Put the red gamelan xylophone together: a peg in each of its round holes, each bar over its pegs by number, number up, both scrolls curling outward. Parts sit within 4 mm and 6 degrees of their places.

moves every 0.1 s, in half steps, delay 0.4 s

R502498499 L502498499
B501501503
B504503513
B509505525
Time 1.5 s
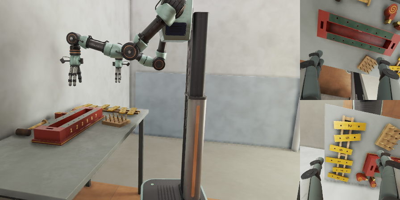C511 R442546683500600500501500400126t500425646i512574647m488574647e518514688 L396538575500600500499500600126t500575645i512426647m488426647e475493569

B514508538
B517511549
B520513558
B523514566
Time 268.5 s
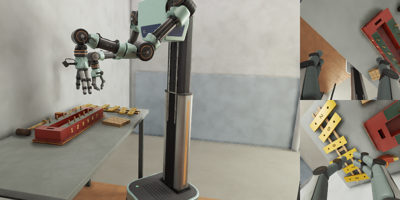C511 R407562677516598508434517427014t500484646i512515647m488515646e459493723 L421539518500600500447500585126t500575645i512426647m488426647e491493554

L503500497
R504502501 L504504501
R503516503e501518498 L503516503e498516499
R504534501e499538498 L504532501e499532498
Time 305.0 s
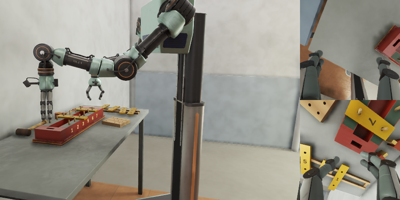C511 R403577659497600500404497473050t500466646i512533646m488533647e478492680 L397557479500600500470500595126t500575645i512426647m488426647e474512495

R508506600500540500500
R507514590500538500500
R505526575500528500500
R505540560500516500500
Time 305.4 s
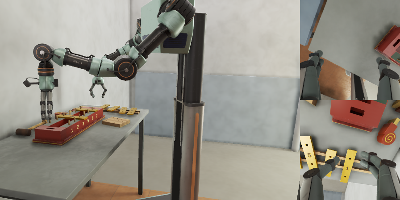C511 R404577682497600501400497500050t500466646i512533646m488533647e475480685 L397557479500600500470500595126t500575645i512426647m488426647e474512495

R506556535
R504568514
R504560501
R503544497
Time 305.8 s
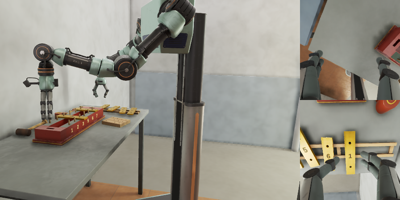C511 R405583700498600500402498521050t500466646i512533646m488533647e475488682 L397557479500600500470500595126t500575645i512426647m488426647e474512495

R502522499
hold
hold
hold
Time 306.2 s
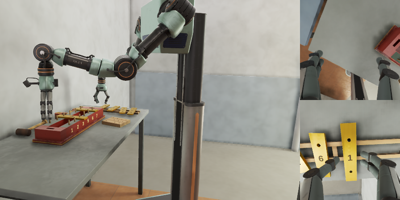C511 R405596702498600500402498522050t500466646i512533646m488533647e471500673 L397557479500600500470500595126t500575645i512426647m488426647e474512495

hold
R502498499
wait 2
R502496499
hold
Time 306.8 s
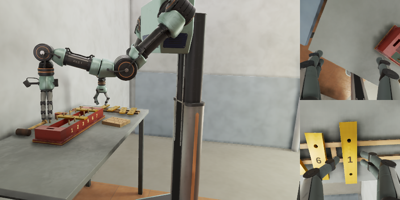C511 R405597702498600501402498522050t500466646i512533646m488533647e471501672 L397557479500600500470500595126t500575645i512426647m488426647e474512495

hold
hold
hold
R503494497
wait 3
R502510494
R500524492
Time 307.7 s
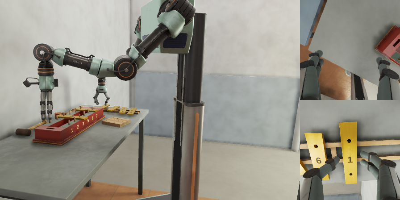C511 R405597701498600501402498522050t500466646i512533646m488533647e471501673 L397557479500600500470500595126t500575645i512426647m488426647e474512495

R500526492
R502520494
R503520497
R502516499
R502508499
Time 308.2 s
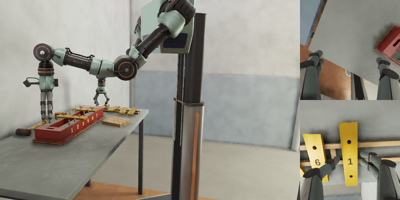C511 R405600700498600500402498522050t500466646i512533646m488533647e469504669 L397557479500600500470500595126t500575645i512426647m488426647e474512495

hold
hold
hold
Rt500504500i500496500m500496500
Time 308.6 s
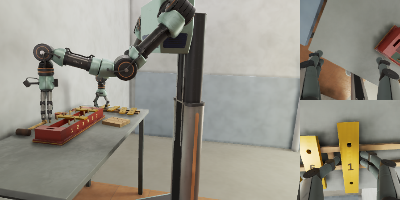C511 R404604700497600501402497522050t500466646i512532646m488533647e466506666 L397557479500600500470500595126t500575645i512426647m488426647e474512495

Rt500505500m500495500
Rt500505500i500495500m500495500
Rt500505500i500495500m500495500
Rt500501500i500495500m500495500
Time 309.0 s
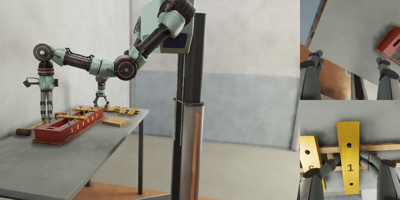C511 R404605700498600501402497522049t500466646i512532646m488533647e466506666 L397557479500600500470500595126t500575645i512426647m488426647e474512495

Rt500505499i500497500m500496499
Rt500515496i500491498m500490497
Rt500524491i500484495m500483494
Rt500525490i500482494m500481494
Rt500523492i500482495m500482495
Rt500518495i500486497m500486497
hold
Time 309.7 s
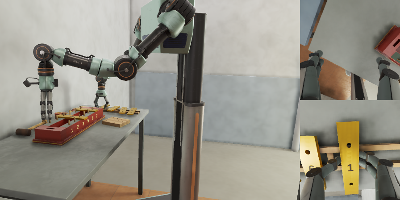C511 R405605700498600501402497522038t500472645i512528646m488527646e466506666 L397557479500600500470500595126t500575645i512426647m488426647e474512495

Rm500485496
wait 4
R502488499
R502482499
R502476499t500519494i500485496
R501476496t500522492i500483495m500482495
R500478492t500524491i500481494m500480494
R500480485t500525490
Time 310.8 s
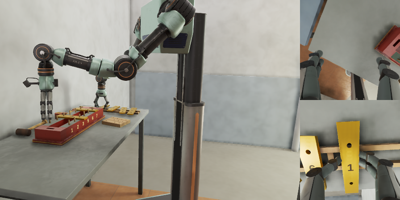C511 R404604700498600501402498522038t500472645i512528646m488528647e467505667 L397557479500600500470500595126t500575645i512426647m488426647e474512495

R499484483
R499490481
R499494481500502500500
R499496481
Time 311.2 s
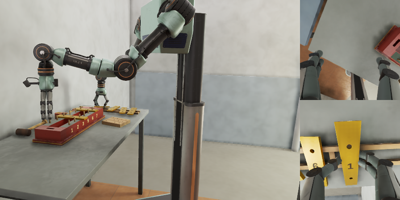C511 R404601699498600501402497522038t500472645i512527646m488527647e470504670 L397557479500600500470500595126t500575645i512426647m488426647e474512495

R500500487
R500504492
R503506497
R503506497
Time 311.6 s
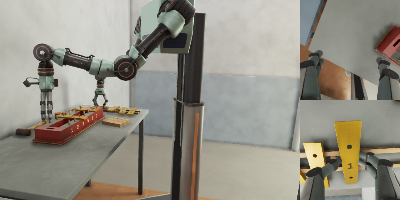C511 R403601695498600500403498522038t500472645i512527646m488527647e471504670 L397557479500600500470500595126t500575645i512426647m488426647e474512495

R502504499
hold
hold
hold
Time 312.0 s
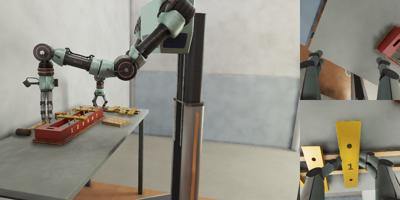C511 R403603694498600501403497523038t500472645i512527646m488527647e470506668 L397557479500600500470500595126t500575645i512426647m488426647e474512495

R504498499t500513497i500490498m500490498
Rt500499500i500499500m500499500
Rt500499500i500501500m500501500
Rt500498500i500503500m500502500
Rt500498500i500504500m500504500
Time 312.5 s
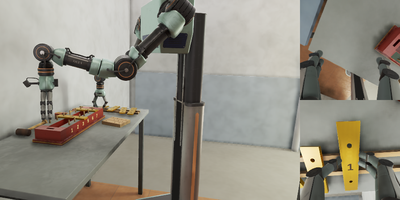C511 R403603694498600501403497522038t500472645i512528647m488527647e470506668 L397557479500600500470500595126t500575645i512426647m488426647e474512495

Rt500496500i500504500m500505500
hold
Ri500502500
hold
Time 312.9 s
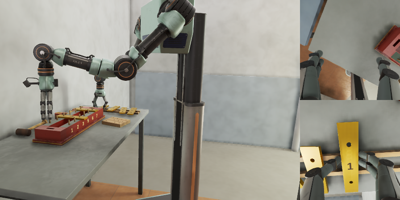C511 R403603694498600501403498522044t500469646i512530647m488530647e469506667 L397557479500600500470500595126t500575645i512426647m488426647e474512495

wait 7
R502486501
R503476503
R505472510
R507476517
